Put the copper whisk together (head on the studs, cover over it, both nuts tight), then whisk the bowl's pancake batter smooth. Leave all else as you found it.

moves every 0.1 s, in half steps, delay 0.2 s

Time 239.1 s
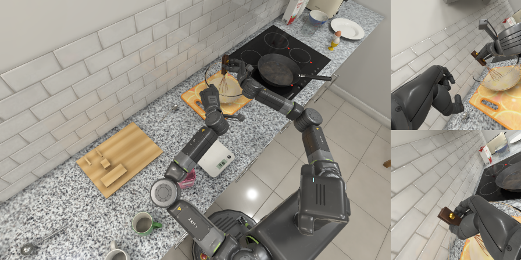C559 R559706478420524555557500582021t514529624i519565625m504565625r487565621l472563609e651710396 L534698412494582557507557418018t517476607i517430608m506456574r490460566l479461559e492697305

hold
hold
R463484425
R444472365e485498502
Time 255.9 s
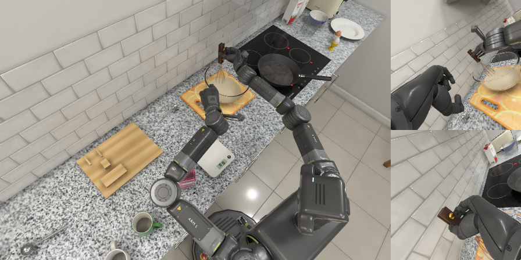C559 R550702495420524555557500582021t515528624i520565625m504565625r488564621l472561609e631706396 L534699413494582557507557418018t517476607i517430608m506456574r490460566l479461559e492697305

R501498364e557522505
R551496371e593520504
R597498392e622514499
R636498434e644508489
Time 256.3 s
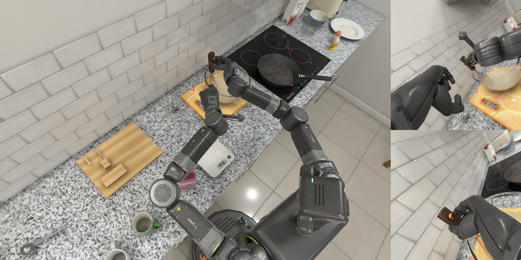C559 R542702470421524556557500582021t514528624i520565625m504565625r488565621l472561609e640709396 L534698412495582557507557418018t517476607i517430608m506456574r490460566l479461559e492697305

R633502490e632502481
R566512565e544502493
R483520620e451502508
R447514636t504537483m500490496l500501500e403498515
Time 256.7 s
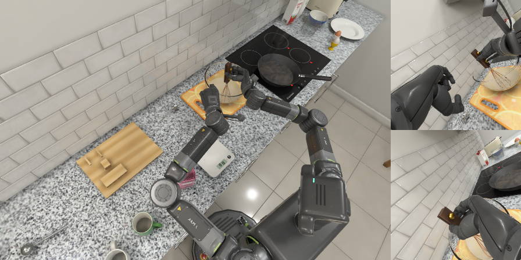C559 R566702461420524556557500582021t515528624i520565625m504565625r488565621l472561609e662710394 L534698412494582557507557418018t517476607i517430608m506456574r490460566l479461559e492697305

R456498620e408486511
R475482605e412478506
R486472598e406470500
R528476565e465478499
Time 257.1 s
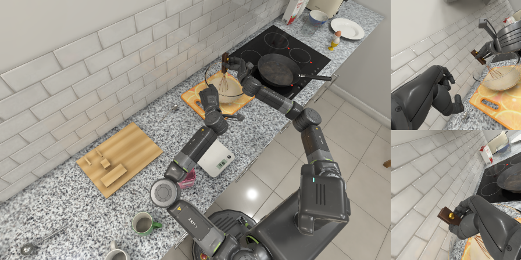C559 R557705486420525555557500582021t515528624i520565625m504565625r488564621l472562609e644708397 L533699413495582557508557418018t517476607i517430608m506456574r490460566l479461559e492697305

R591486518e563496501
R627494463e640512494
R618496418e655518480
R575494381e630510474
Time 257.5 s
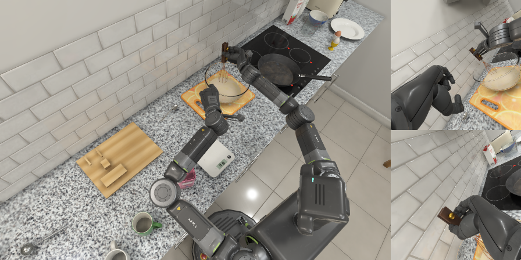C559 R566702496420524555557500582021t515529624i520565625m504565625r488564621l472562609e651707396 L533698412495582557508557418018t517476607i517430608m506456574r490460566l479461559e492697305

R526496357
R472498351
R418498367e477508505
R395502427
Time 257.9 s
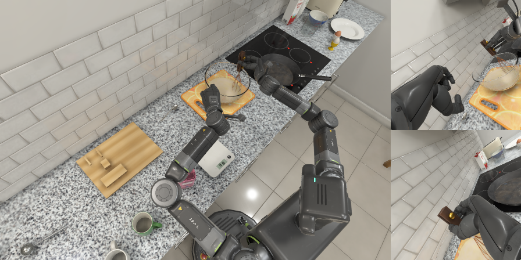C559 R579702474420524556557500582021t515529624i520565625m504565625r488564621l472562609e670709392 L534698412494582557507557418018t517476607i517430608m506456574r490460566l479461559e492697304

R409510530
R438520617e409502517
R455510635
R454492607
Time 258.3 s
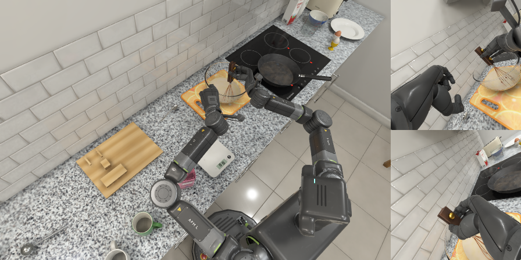C559 R562703468420524556557500582021t515529624i520565625m504565625r488564621l472562609e655710395 L533698412495582557508557418018t517476607i517430608m506456574r490460566l479461559e492697305

R448478584
R444474577
R436480524t503536483i501478491r500497499l500499500e408478492
R422488442e454492494
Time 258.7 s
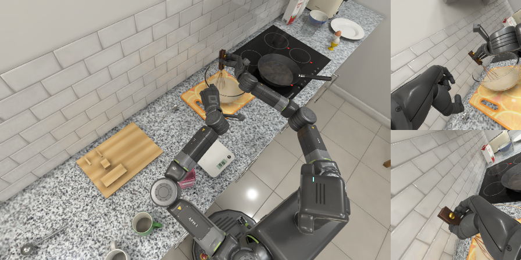C559 R553703489420524555557500582021t515529624i520565625m504565625r488564621l472562609e635707396 L534698412494582557507557418018t517476607i517430608m506456574r490460566l479461559e492697305

R442492379e510510501
R483494360i498480492e549520505
R530496367e576520505
R580496387e611514501
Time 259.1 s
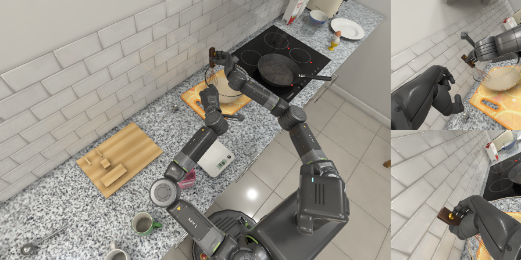C559 R541702479420525555557500582021t514528624i523564625m504565625r488565621l472561609e634708396 L534698412495582557507557418018t517476607i517430608m506456574r490460566l479461559e492697305

R623496415e637512493
R654496469e653504481
R646500523e632498475
R559508577e536498492
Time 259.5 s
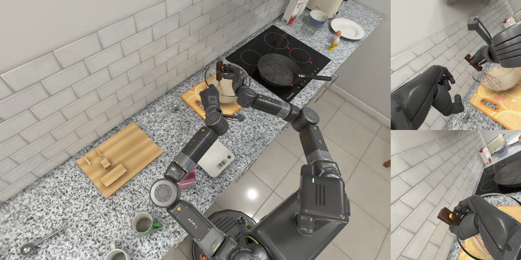C559 R557702459421524556557500582021t514528624i522564625m504565625r487566621l472561609e658710395 L534698412495582557507557418018t517476607i517430608m506456574r490460566l479461559e492697305

R456518608e428504515
R398514610e371502522
R410500598e378492514
R437482585e391480506
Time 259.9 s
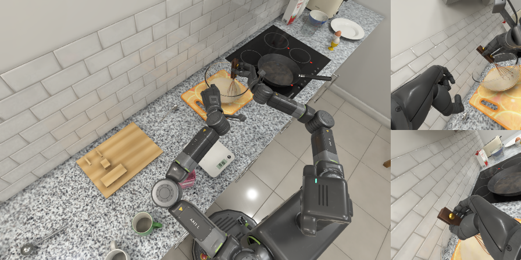C559 R564704475420524555557500582021t514528624i522565625m504565625r487566621l472561609e653710396 L534698412494582557507557418018t517476607i517430608m506456574r490460566l479461559e492697305

R453474582e387472498
R483476572e413472496
R553484552t506537483i498479492l500501500e500486500
R614492519e591504504
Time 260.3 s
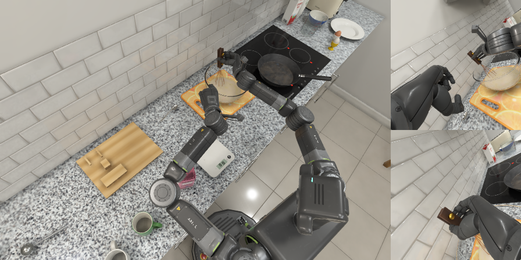C559 R552703492420524555557500582021t514528624i522565625m504565625r487566621l472561609e634706396 L534698412494582557507557418018t517476607i517430608m506456574r490460566l479461559e492697305

R638494476e644518497
R622496434e652516485
R584494392e636512476
R544494361e610510472
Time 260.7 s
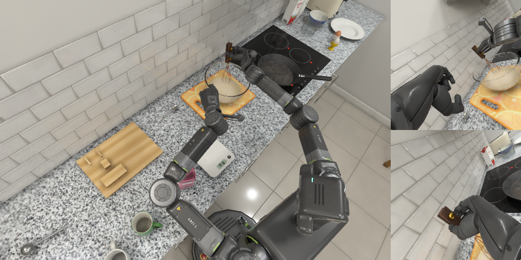C559 R571702494420524556557500582021t516529624i520565625m504565625r487564621l473562609e656707396 L534698412494582557507557418018t517476607i517430608m506456574r490460566l479461559e492697305

R486496347t503536483i500477491l500499500e560508481
R440498364e503508499
R410508453e440510517
R401518555e394510525
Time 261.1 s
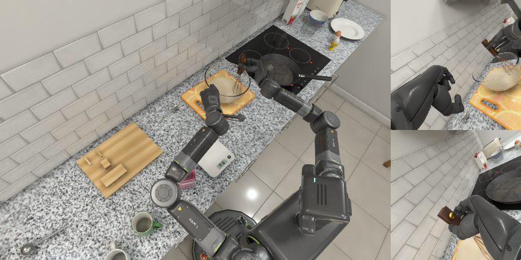C559 R578702469421524556557500582021t516529624i521565625m504565625r487564621l473562609e670709392 L534698412494582557507557418018t517476607i517430608m506456574r490460566l479461559e492697304

R416520599e388508521
R452512565e434500511
Re476500503
hold
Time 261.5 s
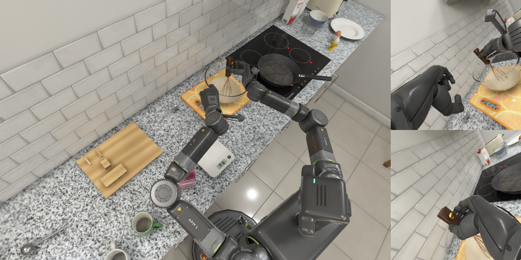C559 R561706477420525555557500582021t516529624i522565625m504565625r487565621l473561609e652710396 L533699413495582557508557418018t517476607i517430608m506456574r490460566l479461559e492697305

hold
hold
hold
R494500498
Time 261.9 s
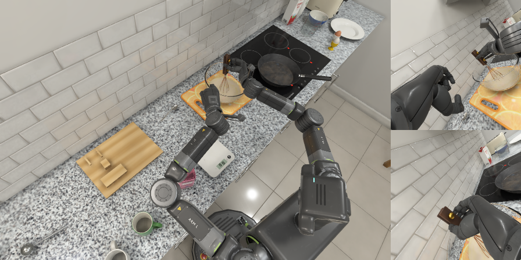C559 R561705478420524555557500582021t516529624i522565625m504565625r487565621l473561609e652710396 L534698412494582557507557418018t517476607i517430608m506456574r490460566l479461559e492697305

R494498498
R492498498
R493496496t502536483i498478491r500496499l500501500
hold
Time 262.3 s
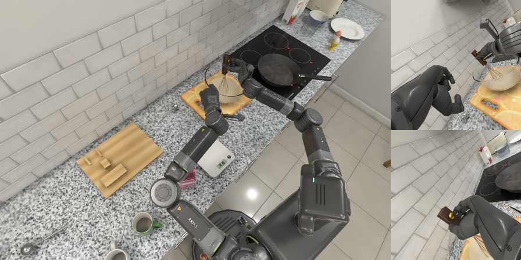C559 R560706478420524555557500582021t516529624i522565625m504565625r487565621l473561609e651710396 L534698412494582557507557418018t517476607i517430608m506456574r490460566l479461559e492697305

hold
hold
hold
hold
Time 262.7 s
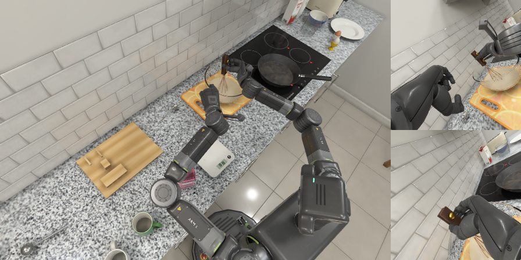C559 R559706478420524555557500582021t515529624i520565625m504565625r487564621l473562609e651710396 L534698412494582557507557418018t517476607i517430608m506456574r490460566l479461559e492697305

hold
R492496460
R488492425
R513486406e542502494
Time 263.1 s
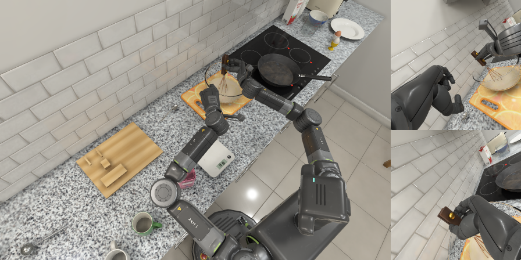C559 R559706478420524555557500582021t515529624i520565625m504565625r487564621l473562609e651711396 L534698412494582557507557418018t517476607i517430608m506456574r490460566l479461559e492697305

R553480418e568494490
R589478459e591488483
R601480505e591488478
R583492558e557492485
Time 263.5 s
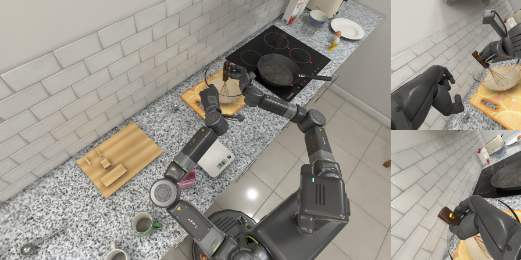C559 R564704462420524556557500582021t515529624i520565625m504565625r487565621l473562609e663710394 L534698412495582557507557418018t517476607i517430608m506456574r490460566l479461559e492697305

R546506588e511498497
R488514593e454506513
R445512575e420504521
R414506527e410504520
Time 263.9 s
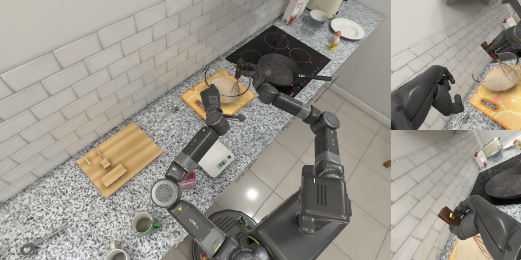C559 R577704474420524555557500582021t515529624i520565625m504565625r487564621l473562609e667710393 L534698412494582557507557418018t517476607i517430608m506456574r490460566l479461559e492697305

R414500479e429504513
R443494434e472506504
R486494412e516506497
R542488421e558502489
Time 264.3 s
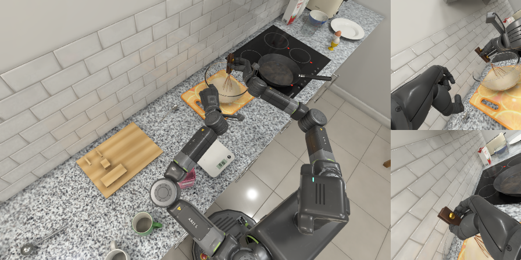C559 R562706478420524555557500582021t515529624i520565625m504565625r487564621l473562609e654711396 L533698412494582557508557418018t517476607i517430608m506456574r490460566l479461559e492697305

R579484449e583496482
R597478504e582488480
R585482550e555488484
R544492587e504492499
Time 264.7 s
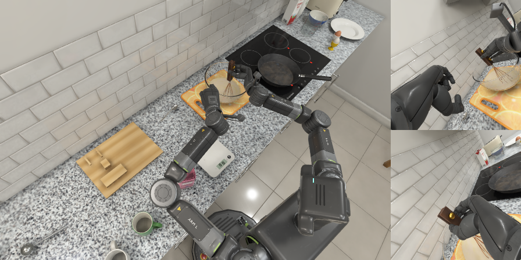C559 R571704466421524556557500582021t515529624i520565625m504565625r487564621l473562609e668710393 L534698412494582557507557418018t517476607i517430608m506456574r490460566l479461559e492697305

R496506599e456500513
R444514577e417504522
R414512540t502535484r501495499l500499500e404508520
R411506484e425508512
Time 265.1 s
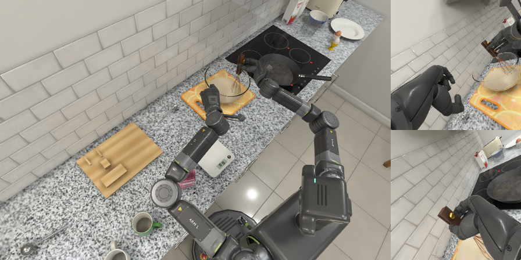C559 R577704482420524555557500582021t515529624i520565625m504565625r487564621l473562609e663709394 L534698412494582557507557418018t517476607i517430608m506456574r490460566l479461559e492697305

R431498440e461508504
R479496414e516508497
R526496416e556506490
R573490450e581498484
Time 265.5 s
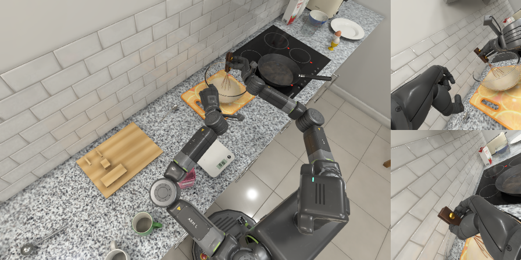C559 R562705479420524555557500582021t515529624i520565625m504565625r487564622l473561609e655711396 L533698412494582557508557418018t517476607i517430608m506456574r490460566l479461559e492697305

R590482493e579492481
R582478547e550488487
R549482583e506486500
R496490597
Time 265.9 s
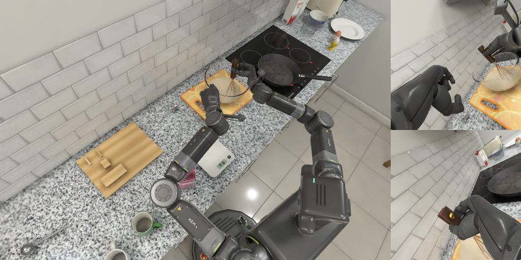C559 R576704472421524556557500582021t515529624i520565625m504565625r487564622l473561609e668710393 L534698412494582557507557418018t517476607i517430608m506456574r490460566l479461559e492697305

R450506585
R413514544
R404512497
R423504444e457510503
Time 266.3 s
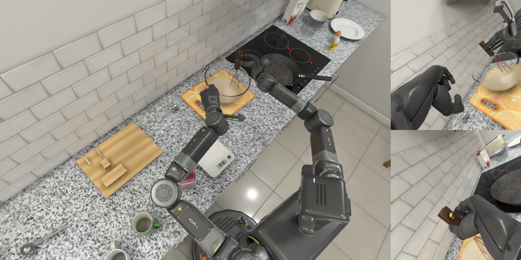C559 R573704490420524555557500582021t515529624i520565625m504565625r487564622l473561609e655709396 L534698412494582557508557418018t517476607i517430608m506456574r490460566l479461559e492697305

R464498415e507506498
R520494416e555504492
R562498438e579502487
R586492487t501535484r500494498l500501500
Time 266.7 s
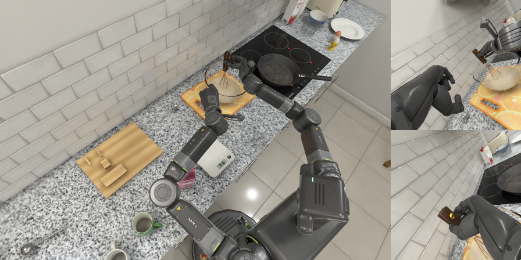C559 R562705480420524555557500582021t515529624i520565625m504565625r487564622l473561609e654711396 L534698412494582557507557418018t517476607i517430608m506456574r490460566l479461559e492697305

R583486535
R551478579
R505480596
R451490583r501494498l500499500e405484520
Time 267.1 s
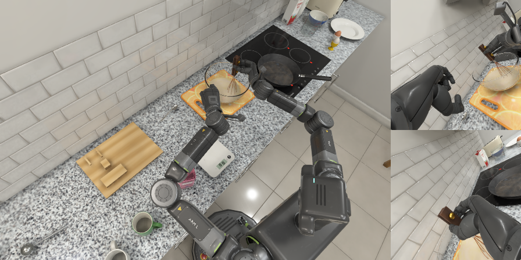C559 R577704480420524555557500582021t515529624i520565625m504565625r487564622l473562609e665710394 L534698412494582557507557418018t517476607i517430608m506456574r490460566l479461559e492697305

R414506553e388488517
R402512498
R413512451
R457506417
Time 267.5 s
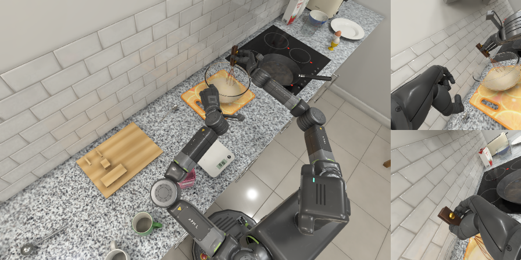C559 R567704494420524555557500582021t515529624i520565625m504565625r487564622l473561609e647708396 L533698412494582557508557418018t517476607i517430608m506456574r490460566l479461559e492697305

R499498410e543512497
R516496436
R510498469
hold
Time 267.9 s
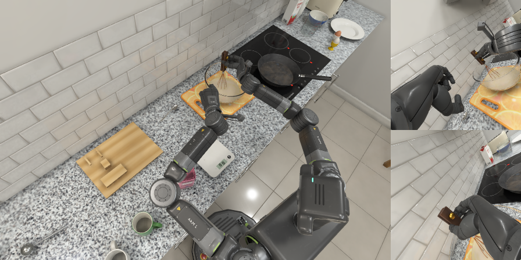C559 R560705481420524556557500582021t514529624i520565625m504565625r487564622l473561609e652711396 L534698412494582557507557418018t517476607i517430608m506456574r490460566l479461559e492697305

hold
hold
hold
R502494494
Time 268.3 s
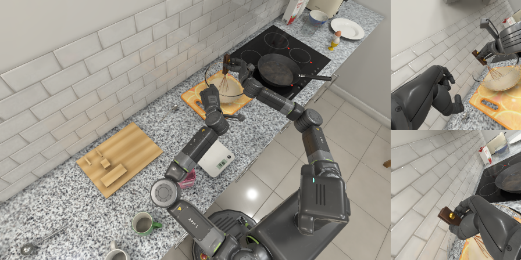C559 R560706479420524555557500582021t514529624i520565625m504565625r487564622l473561609e652711396 L534698412494582557507557418018t517476607i517430608m506456574r490460566l479461559e492697305

R504492495
R504492495
R504492495
hold
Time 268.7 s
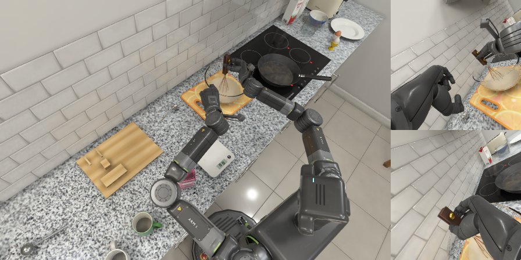C559 R561705479420524555557500582021t514529624i520565625m504565625r487564622l473561609e652711396 L534698412494582557507557418018t517476607i517430608m506456574r490460566l479461559e492697305

hold
hold
hold
R430482451
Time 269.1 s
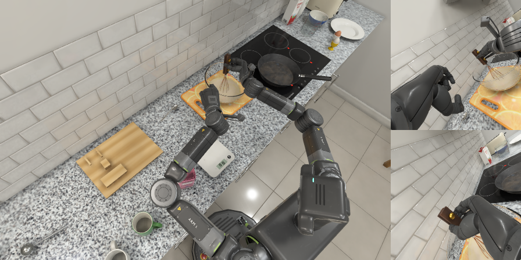C559 R561705479420524555557500582021t514529624i520565625m504565625r487564622l473561609e653711396 L534698412494582557507557418018t517476607i517430608m506456574r490460566l479461559e492697305

R381470406e417494503
R431472380e472496502
R553484399e575500494
R647496454e646504483
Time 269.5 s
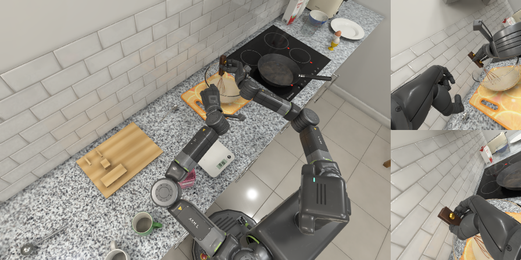C559 R548702468420524555557500582021t514529624i520565625m504565625r487564622l473561609e644710396 L534698412494582557507557418018t517476607i517430608m506456574r490460566l479461559e492697304

R668496513e648496471
R642498581e607490473
R596498622e546490487
R531500642e472494510
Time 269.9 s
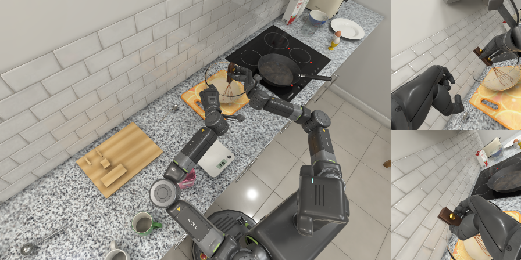C559 R572701462420524556557500582021t513528624i520564625m504565625r487565622l473561609e669710392 L534698412494582557507557418018t517476607i517430608m506456574r490460566l479461559e492697305

R479496638e415494523
R426504561e405502522
R384518455e418516514
R347510380e413518508
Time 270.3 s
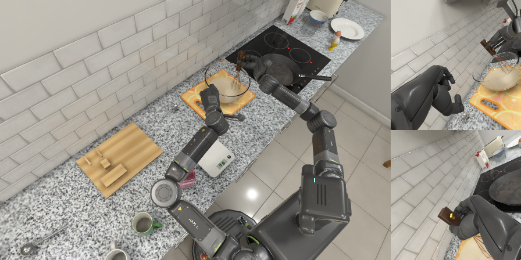C559 R576702489420524555557500582021t514528624i520565625m504565625r487564622l473561609e658709395 L533698412494582557508557418018t517476607i517430608m506456574r490460566l479461559e492697304

R329482371t504536484i500479492r501493497l500501500e385504506
R360472445e378490501
R411484541e392482495
R484496617m501491497r501495498l500499500e427478494
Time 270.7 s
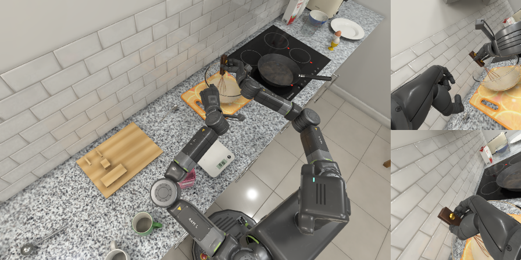C559 R548702470420524555557500582021t514528624i520565625m504565625r487564621l473562609e639710396 L534698412494582557507557418018t517476607i517430608m506456574r490460566l479461559e492697304

R543498637e459476496
R595496616e510482503
R637492579e571496508
R651494527e622510507
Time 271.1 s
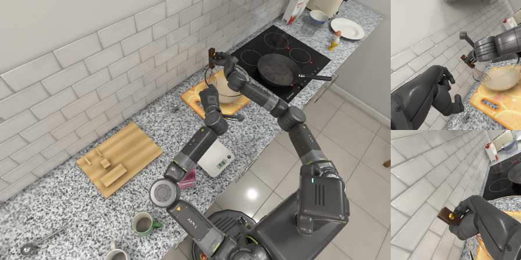C559 R545702490420525555557500582021t514528624i520565625m504565625r488564621l473561609e631706396 L534699412495582557507557418018t517476607i517430608m506456574r490460566l479461559e492697305

R646496475r500496498l500501500e652520496
R603498432e636518486
R495510402e556520490
R391518380e468522502
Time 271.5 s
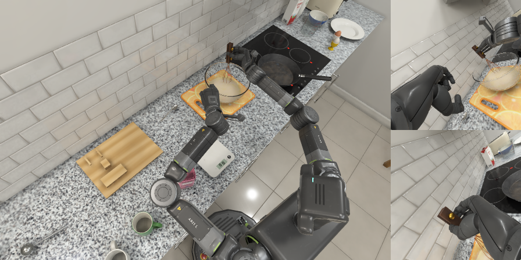C559 R572701494420524555557500582021t515528624i520565625m504565625r488564621l473561609e656708396 L534698412494582557507557418018t517476607i517430608m506456574r490460566l479461559e492697305

R338506355e422518509
R374482347e437508505
R488474379e522500496
R600484437e605498485
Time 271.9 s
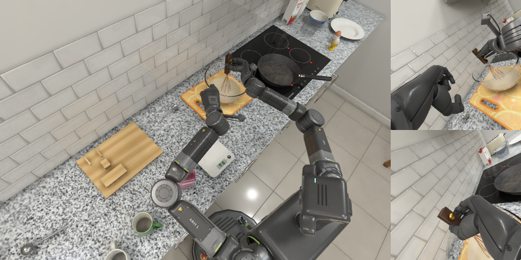C559 R555704470420525555557500582021t514528624i520565625m504565625r488564620l473562609e648711396 L533699412495582557508557418018t517476607i517430608m506456574r490460566l479461559e492697304

R660496513e638496474
R649498572e612492472
R599498626e546490487
R539498649e476490509
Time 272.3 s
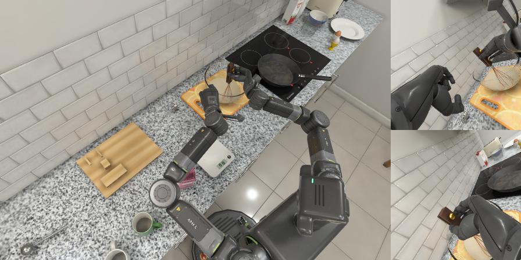C559 R571701462421524556557500582021t514528624i520565625m505565625r487565620l473562609e669710392 L534698412494582557507557418018t517476607i517430608m506456574r490460566l479461559e492697305

R475496639e412494525
R434496617e374488527
R416500539m500490496r500497499l500499500e398496518
R415512437e455516505
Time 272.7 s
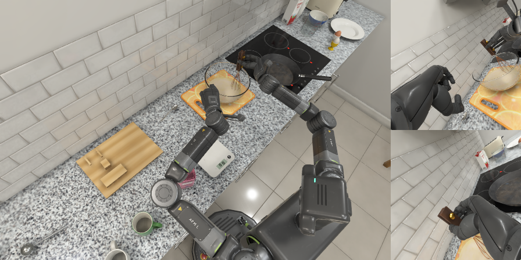C559 R576702489420524555556500583021t515528624i520565625m505565625r488564620l473562609e657709395 L533699412494582557508557418018t517476607i517430608m506456574r490460566l479461559e492697304

R411514357e488530498
R393492328e466518500
R381474366e427500504
R389478471e401488502
